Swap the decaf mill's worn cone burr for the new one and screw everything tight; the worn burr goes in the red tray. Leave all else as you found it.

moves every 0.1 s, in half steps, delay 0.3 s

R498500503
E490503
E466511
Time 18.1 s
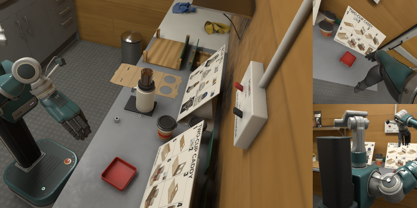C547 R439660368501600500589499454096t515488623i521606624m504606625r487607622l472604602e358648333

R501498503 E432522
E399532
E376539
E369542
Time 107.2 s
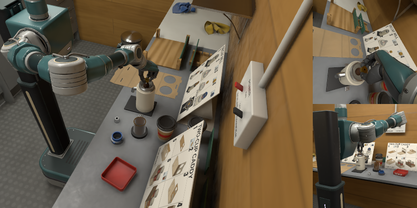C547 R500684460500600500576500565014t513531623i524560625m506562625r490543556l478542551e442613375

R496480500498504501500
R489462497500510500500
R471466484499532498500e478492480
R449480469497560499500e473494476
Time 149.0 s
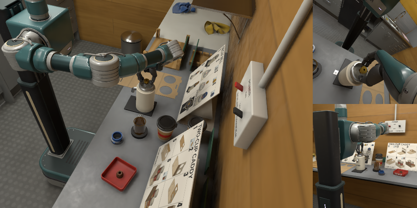C547 R500686460500600501409500541035t515521624i524571625m506571625r490541559l478540554e462630403

R498498501497384499500r500500502
R498498501497386499500r500500502l500500502
R499500498500386500500e497484495
R499498498500386500500r500499501l501500501e495492475
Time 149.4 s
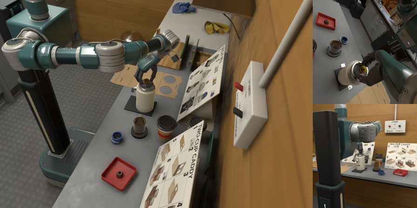C547 R500686460500600501409500460036t515521624i524572625m506572625r490541564l478540557e465627418

R498500501500386500500e493500458
R499498503502386499500l501499501e485458465
R498500501502386499500e475432459
R497498499500386500500
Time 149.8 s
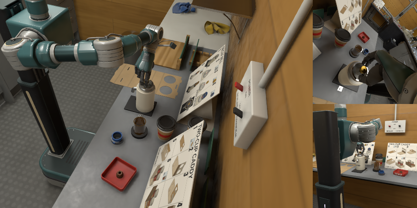C547 R500686460499600500479500402036t515521624i524572625m507572625r490540566l478540559e464622418

R497500502500388500500
R498500501501388502500
R498500501501386502500
R498500501503386501500
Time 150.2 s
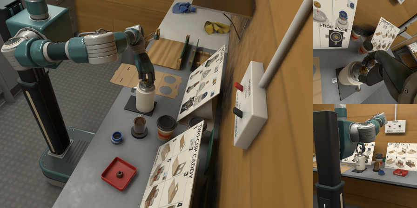C547 R500686460500600500558500419036t515521624i524572625m507572625r490540566l479539560e460612409

R497500502503388501500e450506409
R497500502503396501500
R499500503503404501500
R499502503503416501500
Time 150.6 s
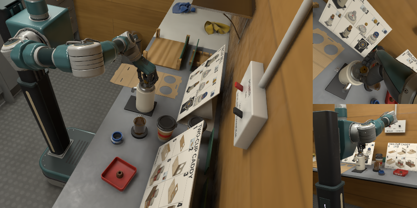C547 R500686460499600499598501478036t515521624i524572625m507572625r490540566l479539560e452610390

R501500502503430501500
R501500502503454501500
R501498502502478499500
hold
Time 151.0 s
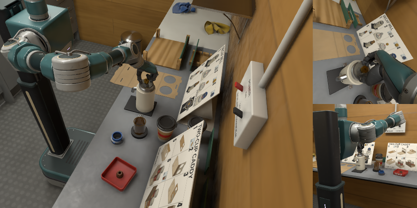C547 R500686460500600499585501553036t515521624i524572625m507572625r490540566l479539560e444612377

hold
hold
R501500502500502500500t500505500i500496500m500495500
hold
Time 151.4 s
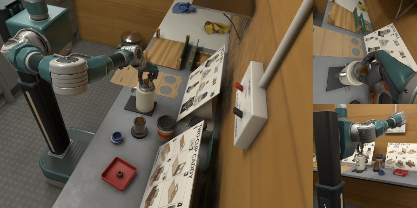C547 R500686460500600500576500565036t515521624i524572625m507572625r490540566l479539560e443614375

R499500503500502500500t500505500i500496500m500495500
Rt500505500i500496500m500495500
R497500502500502500500t500504500m500495500
Rt500504500i500496500m500495500
R499500503500504500500t500499500i500496501m499500500
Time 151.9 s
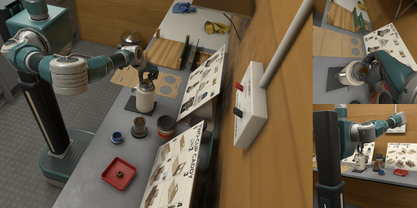C547 R500686460500600500576500565027t515526624i524568625m507567625r490540566l479539560e443614375

R499500503500510500500
R497500504498526501500i499495500
R497500504498546501500i499493500
R497500504497572499500t500506499i499496499m500497499e523506526
